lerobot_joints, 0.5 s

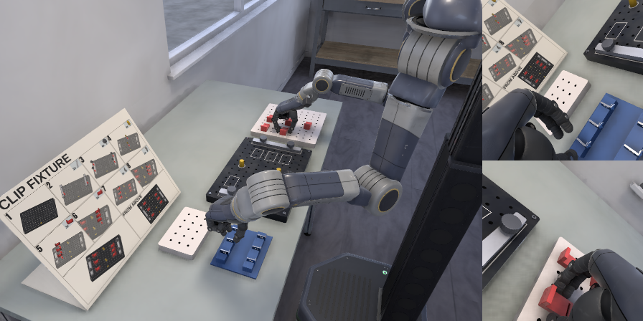R joints 9 -7 -12 101 -4 -57 4, 439 -177 15, 1 0 -100, 100 -1 1, 26, tips 15 26 125, 24 67 126, 6 66 126, -10 40 66, -21 39 60. L joints 60 21 -12 86 39 -93 -67, 410 435 81, 0 0 -100, -90 43 0, 20, tips 15 -29 124, 24 -64 125, 6 -64 125, -10 -40 66, -22 -39 59. Torso joints 724. Base. Camera 196 962 709, 28 -76 -59, -94 -35 1
{"right_j1.pos": 8.7, "right_j2.pos": -6.7, "right_j3.pos": -11.5, "right_j4.pos": 100.9, "right_j5.pos": -3.5, "right_j6.pos": -57.1, "right_j7.pos": 3.9, "right_grip.pos": 27, "right_thumb_x.pos": 15.0, "right_thumb_y.pos": 25.6, "right_thumb_z.pos": 124.9, "right_index_x.pos": 23.5, "right_index_y.pos": 67.1, "right_index_z.pos": 125.9, "right_middle_x.pos": 6.1, "right_middle_y.pos": 66.4, "right_middle_z.pos": 125.8, "right_ring_x.pos": -9.7, "right_ring_y.pos": 39.9, "right_ring_z.pos": 66.3, "right_little_x.pos": -21.0, "right_little_y.pos": 38.8, "right_little_z.pos": 59.6, "left_j1.pos": 59.6, "left_j2.pos": 20.6, "left_j3.pos": -11.6, "left_j4.pos": 85.9, "left_j5.pos": 39.1, "left_j6.pos": -92.8, "left_j7.pos": -66.9, "left_grip.pos": 20, "left_thumb_x.pos": 14.7, "left_thumb_y.pos": -29.4, "left_thumb_z.pos": 124.3, "left_index_x.pos": 24.0, "left_index_y.pos": -64.0, "left_index_z.pos": 125.3, "left_middle_x.pos": 6.3, "left_middle_y.pos": -64.1, "left_middle_z.pos": 124.8, "left_ring_x.pos": -10.1, "left_ring_y.pos": -40.1, "left_ring_z.pos": 66.1, "left_little_x.pos": -21.6, "left_little_y.pos": -39.5, "left_little_z.pos": 59.1, "t1.pos": 724.3, "forward.pos": 0.0, "left.pos": 0.0, "turn_left.pos": 0.0}

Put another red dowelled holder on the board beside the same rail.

{"right_j1.pos": 8.8, "right_j2.pos": -6.7, "right_j3.pos": -11.5, "right_j4.pos": 100.7, "right_j5.pos": -3.5, "right_j6.pos": -56.7, "right_j7.pos": 3.9, "right_grip.pos": 6, "right_thumb_x.pos": 15.5, "right_thumb_y.pos": 35.0, "right_thumb_z.pos": 123.5, "right_index_x.pos": 23.3, "right_index_y.pos": 58.6, "right_index_z.pos": 124.7, "right_middle_x.pos": 6.2, "right_middle_y.pos": 59.2, "right_middle_z.pos": 124.8, "right_ring_x.pos": -9.8, "right_ring_y.pos": 39.9, "right_ring_z.pos": 65.7, "right_little_x.pos": -20.8, "right_little_y.pos": 38.8, "right_little_z.pos": 59.7, "left_j1.pos": 59.5, "left_j2.pos": 20.7, "left_j3.pos": -11.6, "left_j4.pos": 85.9, "left_j5.pos": 39.1, "left_j6.pos": -92.8, "left_j7.pos": -66.9, "left_grip.pos": 21, "left_thumb_x.pos": 14.9, "left_thumb_y.pos": -29.8, "left_thumb_z.pos": 124.4, "left_index_x.pos": 24.0, "left_index_y.pos": -63.9, "left_index_z.pos": 125.4, "left_middle_x.pos": 6.3, "left_middle_y.pos": -63.5, "left_middle_z.pos": 124.8, "left_ring_x.pos": -10.2, "left_ring_y.pos": -40.1, "left_ring_z.pos": 65.9, "left_little_x.pos": -21.4, "left_little_y.pos": -39.5, "left_little_z.pos": 59.1, "t1.pos": 724.0, "forward.pos": 0.0, "left.pos": -0.1, "turn_left.pos": 0.0}
